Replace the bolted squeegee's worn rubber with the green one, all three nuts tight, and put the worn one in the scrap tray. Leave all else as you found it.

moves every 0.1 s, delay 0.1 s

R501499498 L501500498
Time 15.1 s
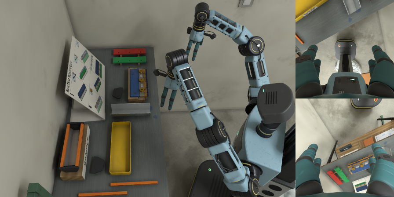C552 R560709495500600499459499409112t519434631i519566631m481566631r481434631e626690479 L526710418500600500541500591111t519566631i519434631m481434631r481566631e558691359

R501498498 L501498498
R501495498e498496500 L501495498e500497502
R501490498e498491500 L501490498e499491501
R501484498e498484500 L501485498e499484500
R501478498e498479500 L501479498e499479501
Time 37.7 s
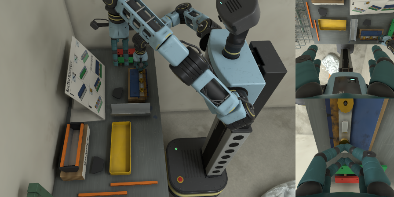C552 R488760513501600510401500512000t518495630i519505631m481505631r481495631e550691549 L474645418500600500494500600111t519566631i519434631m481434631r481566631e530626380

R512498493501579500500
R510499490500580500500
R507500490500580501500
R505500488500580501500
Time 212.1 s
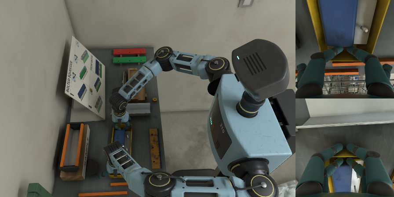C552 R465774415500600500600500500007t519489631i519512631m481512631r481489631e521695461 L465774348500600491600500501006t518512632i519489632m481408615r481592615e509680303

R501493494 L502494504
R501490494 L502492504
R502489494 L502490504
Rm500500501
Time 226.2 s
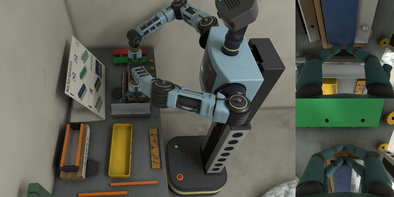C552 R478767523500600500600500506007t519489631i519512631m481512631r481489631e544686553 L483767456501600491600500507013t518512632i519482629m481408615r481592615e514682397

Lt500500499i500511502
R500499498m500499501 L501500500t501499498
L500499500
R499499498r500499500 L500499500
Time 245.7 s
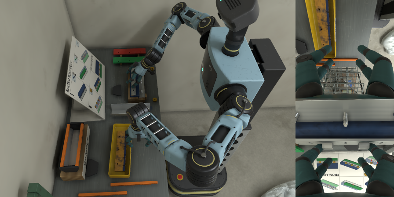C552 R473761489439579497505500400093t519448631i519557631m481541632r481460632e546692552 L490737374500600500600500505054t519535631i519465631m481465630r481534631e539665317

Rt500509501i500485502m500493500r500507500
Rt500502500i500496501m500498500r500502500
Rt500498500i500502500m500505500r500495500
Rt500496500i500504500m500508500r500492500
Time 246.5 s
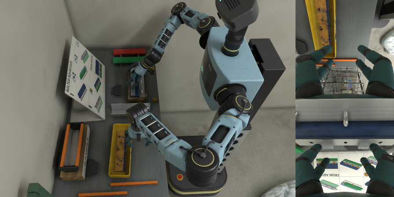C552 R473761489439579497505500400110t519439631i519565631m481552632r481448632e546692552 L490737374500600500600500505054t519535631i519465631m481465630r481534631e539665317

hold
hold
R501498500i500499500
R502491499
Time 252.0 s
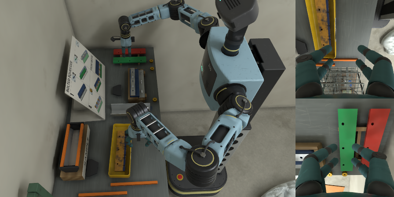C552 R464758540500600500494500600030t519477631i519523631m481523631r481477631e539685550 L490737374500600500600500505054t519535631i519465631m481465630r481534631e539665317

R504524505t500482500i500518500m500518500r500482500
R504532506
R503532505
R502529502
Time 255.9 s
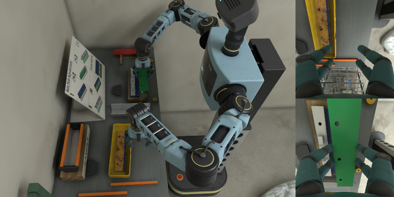C552 R491759493500600501600500507044t519471630i519530631m481530631r481470631e540688550 L490737374500600500600500505054t519535631i519465631m481465630r481534631e539665317

R502511499499501500500
R502503500
hold
hold
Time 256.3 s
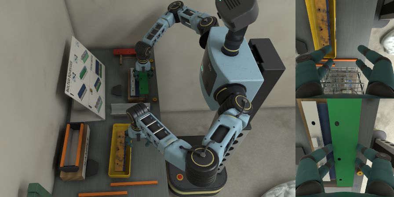C552 R492762492500600500600500506044t519471630i519530631m481530631r481470631e540689550 L490737374500600500600500505054t519535631i519465631m481465630r481534631e539665317

hold
R501500499
R501502499
R502503499
R502504500
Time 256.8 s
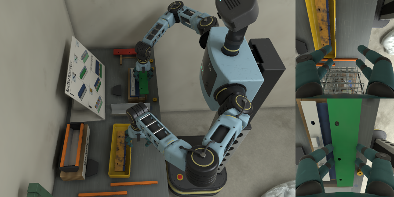C552 R492763492500600500600500506044t519471630i519530631m481530631r481470631e540689550 L490737374500600500600500505054t519535631i519465631m481465630r481534631e539665317

R502504500
R501505500
R501504500
hold
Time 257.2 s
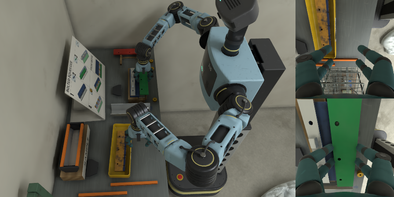C552 R492764492500600500600500506044t519471630i519530631m481530631r481470631e540690549 L490737374500600500600500505054t519535631i519465631m481465630r481534631e539665317

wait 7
R501500500t500510498i500484496m500483496r500516496
Rt500501500i500501500m500501500r500501500
Rt500498500i500502500m500502500r500498500
Rt500496500i500504500m500504500r500496500
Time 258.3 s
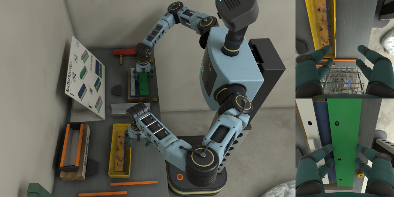C552 R492765492500600500600500506046t519470630i519532631m481532631r481469631e540690549 L490737374500600500600500505054t519535631i519465631m481465630r481534631e539665317

Rt500494500i500504500m500504500r500494500
Rt500494500i500504500m500504500r500494500
Rt500497501r500496500
hold
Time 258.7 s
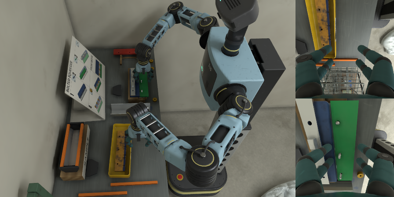C552 R492765492500600500600500506057t519463630i519536631m481536631r481464631e540690549 L490737374500600500600500505054t519535631i519465631m481465630r481534631e539665317

hold
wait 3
R501492500500501500500
R501479500
R497468499499509500500
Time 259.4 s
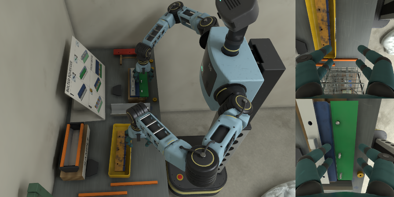C552 R492763492500600500600500505058t519463631i519537631m481537631r481463631e540689550 L490737374500600500600500505054t519535631i519465631m481465630r481534631e539665317

R491465497498521500500e496487501
R483472495496537501500e493491498
R475483493493551502500
R471493493492561504500
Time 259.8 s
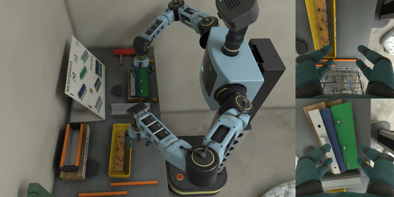C552 R487753491498600496596501472058t519463631i519537631m481537631r481463631e539686550 L490737374500600500600500505054t519535631i519465631m481465630r481534631e539665317

R470498494492566505500
R472500495493567507500
R474500496494567508500
R478500497496560508500
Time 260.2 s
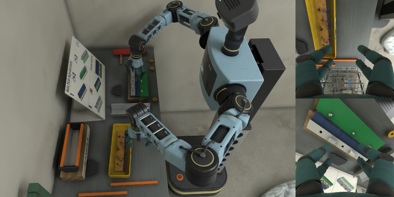C552 R477753489488599493551501414058t519463631i519537631m481537631r481463631e537688548 L490737374500600500600500505054t519535631i519465631m481465630r481534631e539665317

R483500497497549507500
R489500498499533505500
R495500499499518503500
R499499500500508502500
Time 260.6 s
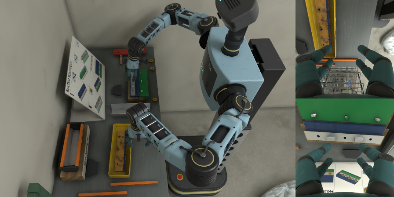C552 R472753489480598499508500400058t519463631i519537631m481537631r481463631e534690546 L490737374500600500600500505054t519535631i519465631m481465630r481534631e539665317

hold
hold
hold
Rt500494500i500506500m500506500r500494500
Rt500482500i500518500m500518500r500482500
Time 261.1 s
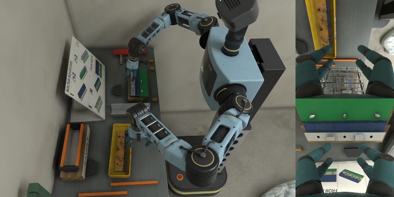C552 R472753489479598499505500400058t519463631i519537631m481537631r481463631e535690546 L490737374500600500600500505054t519535631i519465631m481465630r481534631e539665317

Rt500478500i500522500m500522500r500478500
hold
hold
hold
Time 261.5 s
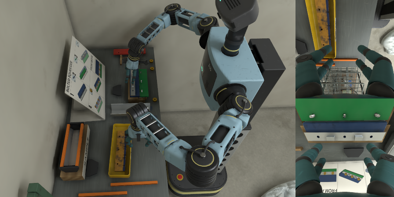C552 R472753489479598499505500400100t519441631i519558631m481558631r481442631e535690546 L490737374500600500600500505054t519535631i519465631m481465630r481534631e539665317

hold
hold
R501501500
R500507500
R500514500
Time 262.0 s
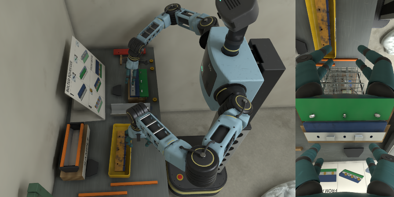C552 R472753489479598499506500400103t519440631i519560631m481560631r481440631e534690546 L490737374500600500600500505054t519535631i519465631m481465630r481534631e539665317

R500518500
R501519500
R501518500
R501516501
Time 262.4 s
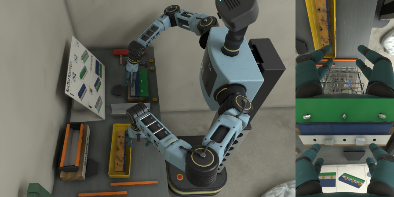C552 R471760489479598499506500400103t519440631i519560631m481560631r481440631e534693545 L490737374500600500600500505054t519535631i519465631m481465630r481534631e539665317

R501511500
hold
hold
hold
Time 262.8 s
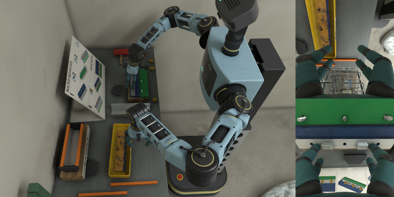C552 R471763489479598499505500400103t519440631i519560631m481560631r481440631e534694545 L490737374500600500600500505054t519535631i519465631m481465630r481534631e539665317

hold
Rt500511500i500488500m500488500r500512500
hold
Rt500511500i500488500m500488500r500512500
Rt500501501i500494502m500498501r500502501
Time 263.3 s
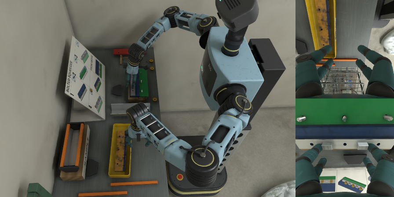C552 R471763489479598499505500400093t519447631i519555630m481549631r481451631e534694545 L490737374500600500600500505054t519535631i519465631m481465630r481534631e539665317

Rt500507502i500484503m500491502r500509502
Rt500514502i500474502m500482501r500518501
Rt500516501i500474501m500481500r500519500
Rt500520500i500471499m500483498r500517498
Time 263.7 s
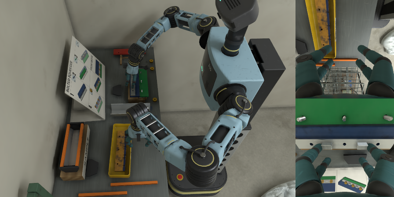C552 R471763489479598499505500400091t519446632i519554631m481535633r481465633e534694545 L490737374500600500600500505054t519535631i519465631m481465630r481534631e539664317

Rt500520500m500489498r500511498
Rt500517500i500475499m500498499r500501499
Rt500512501i500480501m500508501r500492501
Rt500508501i500484501m500513501r500487501
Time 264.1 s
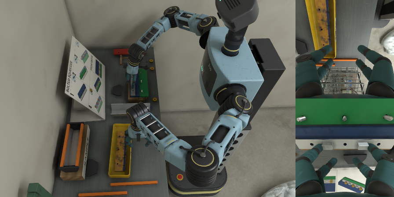C552 R471763489479598499505500400091t519447631i519555631m481528631r481471631e534694545 L490737374500600500600500505054t519535631i519465631m481465630r481534631e539665317

R501497500t500505501i500488502m500515501r500485501
R502489500t500505501i500490501m500512500r500488500e498493501
R504481500t500506501i500488502m500506500r500494500
R514481501t500512501i500480501m500495500r500505500
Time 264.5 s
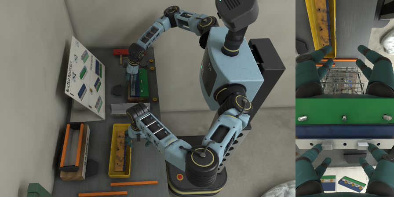C552 R472760489479598499506500400092t519446631i519555631m481542632r481457632e534692545 L490737374500600500600500505054t519535631i519465631m481465630r481534631e539665317

R525486502t500518501i500471500m500484499r500516499
R531493501t500520500i500469499m500482498r500518498
R529497502t500519501i500470500
R521500501t500515501i500475501m500499500r500501500
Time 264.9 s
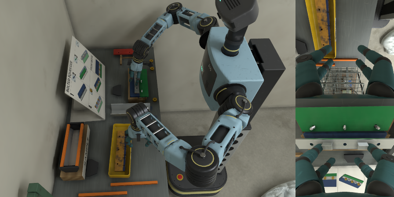C552 R480757489478598499505500400091t519447631i519554631m481526631r481473631e539690549 L490737374500600500600500505054t519535631i519465631m481465630r481534631e539665317

Rt500511501i500481501m500509501r500491501
Rt500509501i500485501m500514501r500486501
R501499500500500499500t500507501i500488501m500514501r500486501
Rt500505501i500489501m500511500r500489500
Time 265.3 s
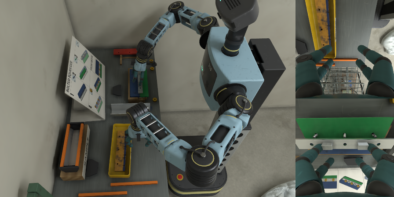C552 R482757489479598499506500400092t519447631i519555630m481537632r481462632e540689550 L490737374500600500600500505054t519535631i519465631m481465630r481534631e539665317

Rt500506501i500487502m500505500r500495500
Rt500512501i500480501m500494500r500506500
R502500500t500519501i500471500m500483499r500517499
R503502500t500520501i500469500m500483499r500517499
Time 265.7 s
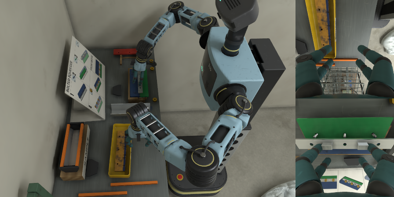C552 R482757489479598499506500400091t519447631i519554631m481536632r481464632e540689550 L490737374500600500600500505054t519535631i519465631m481465630r481534631e539665317

R505504500
R506504501t500514501i500477501m500502500r500498500
R506504501t500511501i500482501m500510501r500490501
R505505501t500508501i500486501m500514501r500486501
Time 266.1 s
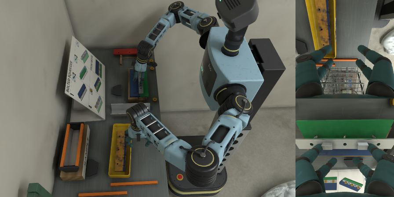C552 R484758490479598499506500400091t519447631i519554631m481530632r481470632e541689550 L490737374500600500600500505054t519535631i519465631m481465630r481534631e539665317

R504506500t500507501i500488501m500513500r500487500
R503506500t500505501i500490502m500511500r500490500
R502506500t500507501i500487502m500504500r500496500
R501506500t500513502i500478502m500492500r500508500
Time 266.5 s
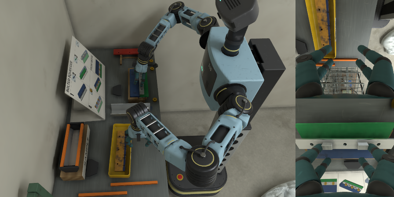C552 R484761490479598499506500400092t519446631i519555631m481543632r481457632e541690550 L490737374500600500600500505054t519535631i519465631m481465630r481534631e539665317

R501506500t500519501i500469500m500482499r500518499
R501506500m500483498r500517498
R501506500
R501507500t500514501i500477501m500502500r500498500
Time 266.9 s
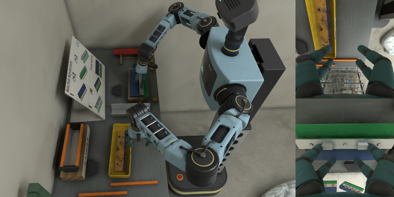C552 R484763490479598499505500400091t519447631i519554631m481526631r481474631e541691550 L490737374500600500600500505054t519535631i519465631m481465630r481534631e539665317

Rt500511501i500482501m500510501r500489501
R501503500t500508501i500486501m500514501r500486501
Rt500507501i500488501m500513501r500487501
Rt500505501i500490501m500511500r500489500
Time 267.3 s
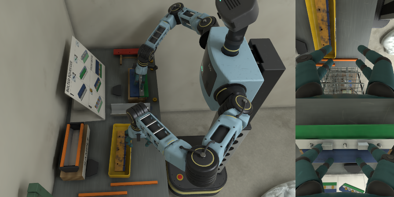C552 R484764490479598499505500400092t519447631i519555631m481538632r481462632e541691549 L490737374500600500600500505054t519535631i519465631m481465630r481534631e539665317

Rt500509501i500484501m500501500r500499500
Rt500515501i500475501m500490499r500511499
Rt500514501i500478501m500488499
Rt500504501i500493501m500499500r500501500
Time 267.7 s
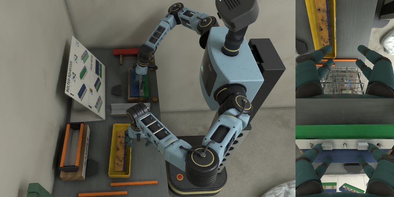C552 R484764490479598499506500400091t519447631i519554630m481534632r481466632e541691549 L490737374500600500600500505054t519535631i519465631m481465630r481534631e539665317

Rt500498500i500502500m500509501r500491501
Rt500496500i500504500m500512501r500487501
Rt500495500i500505500m500511500r500488500
Rt500491500i500508500m500518499r500482499
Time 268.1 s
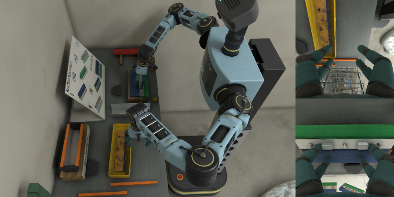C552 R484764490479598499506500400099t519443631i519558630m481544633r481456633e541691549 L490737374500600500600500505054t519535631i519465631m481465630r481534631e539665317

Rt500496500i500503501r500485499
Rt499500500i500500501m500512499
Rt500502500r500495499
Ri500498500
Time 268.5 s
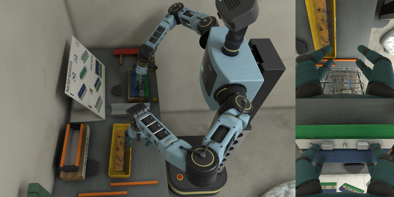C552 R484764490479598499506500400105t518440631i519561631m481559632r481441632e541691549 L490737374500600500600500505054t519535631i519465631m481465630r481534631e539665317

R501498500
R502486500500499500500
R502473501500497500500
R504465505500487501500
R506466512500474501500
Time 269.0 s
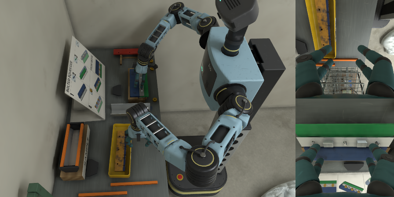C552 R484759490479598499507500400104t519440631i519560631m481560632r481440631e542689551 L490737374500600500600500505054t519535631i519465631m481465630r481534631e539665317

R510477520500457500500
R514489527499444500500
R517498531499436500500
R518501534499432501500
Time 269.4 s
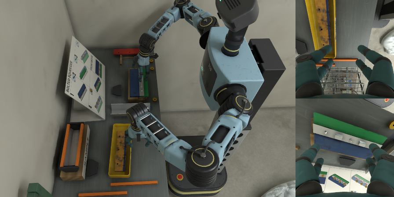C552 R488752496482598489553500415104t519439631i519560631m481560631r481440631e552682556 L490737374500600500600500505054t519535631i519465631m481465630r481534631e539665317

R519502536499430501500
R520502537499430500500
R521502539499430500500
R521502540499430500500
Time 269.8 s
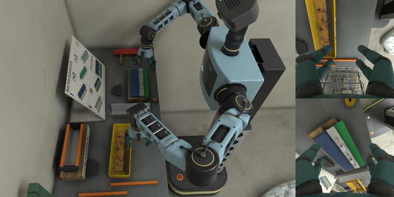C552 R494753508495597478597500477104t519439631i519560631m481560631r481440631e560678559 L490737374500600500600500505054t519535631i519465631m481465630r481534631e539665317

R521502542498430500500
R521502544499429499500
R520502546499429499500
R519502546500430499500
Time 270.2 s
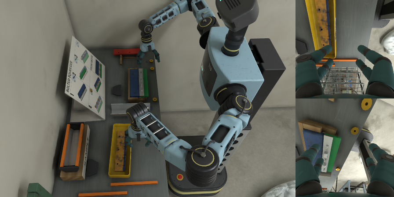C552 R501754522512597479585501553104t519439631i519560631m481560631r481440631e563676559 L490737374500600500600500505054t519535631i519465631m481465630r481534631e539665317

R517502546500432499500
R515501545500435498500
R512501538500445498500
R509501529501457499500
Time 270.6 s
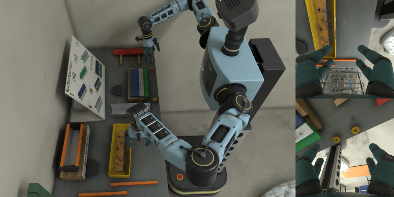C552 R506755537524597493525501597104t519439631i519560631m481560631r481440631e564676559 L490737374500600500600500505054t519535631i519465631m481465630r481534631e539665317

R505500517501474499500
R503500508501487500500
R501499502
hold
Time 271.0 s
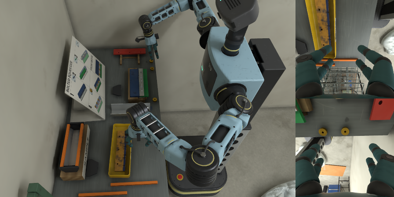C552 R508755543526597501495501600104t519439631i519560631m481560631r481440631e564675559 L490737374500600500600500505054t519535631i519465631m481465630r481534631e539665317

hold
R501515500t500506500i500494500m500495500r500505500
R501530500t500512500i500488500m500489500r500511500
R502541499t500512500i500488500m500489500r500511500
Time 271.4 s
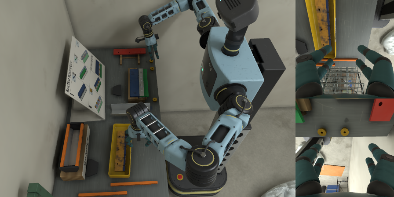C552 R508759543526597501494500600093t519446631i519555631m481555632r481445631e563676559 L490737374500600500600500505054t519535631i519465631m481465630r481534631e539665317

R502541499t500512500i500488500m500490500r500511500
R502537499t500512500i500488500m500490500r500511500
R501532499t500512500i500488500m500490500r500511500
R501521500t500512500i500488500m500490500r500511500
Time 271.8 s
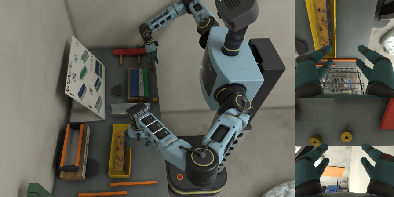C552 R508772543526596501494501600063t519461631i519541631m481543632r481458631e559681558 L490737374500600500600500505054t519535631i519465631m481465630r481534631e539665317

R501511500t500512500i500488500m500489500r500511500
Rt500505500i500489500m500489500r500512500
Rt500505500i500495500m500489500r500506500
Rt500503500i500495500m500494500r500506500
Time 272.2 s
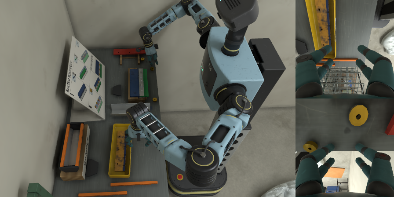C552 R508775543526597501494500600042t519471631i519529631m481531632r481470632e558682558 L490737374500600500600500505054t519535631i519465631m481465630r481534631e539665317

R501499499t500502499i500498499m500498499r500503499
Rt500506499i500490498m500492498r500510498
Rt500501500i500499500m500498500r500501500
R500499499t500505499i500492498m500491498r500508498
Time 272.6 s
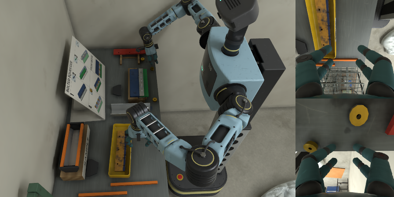C552 R508775543526597501494500600031t519476631i519523630m481525631r481476631e558682558 L490737374500600500600500505054t519535631i519465631m481465630r481534631e539665317

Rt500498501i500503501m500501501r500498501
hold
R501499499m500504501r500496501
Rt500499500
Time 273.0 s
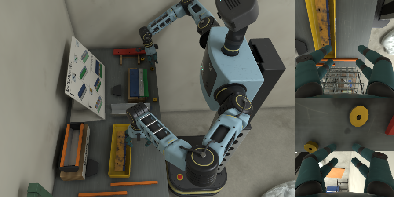C552 R508775543526597501494500600035t519474631i519525631m481525631r481475631e558682558 L490737374500600500600500505054t519535631i519465631m481465630r481534631e539665317

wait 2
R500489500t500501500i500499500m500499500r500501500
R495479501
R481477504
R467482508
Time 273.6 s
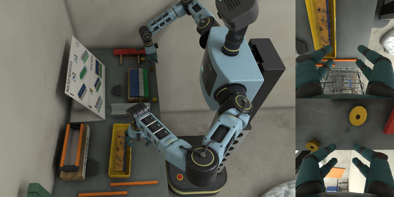C552 R507771543526597501494500600034t519475631i519525631m481525631r481475631e559681558 L490737374500600500600500505054t519535631i519465631m481465630r481534631e539665317

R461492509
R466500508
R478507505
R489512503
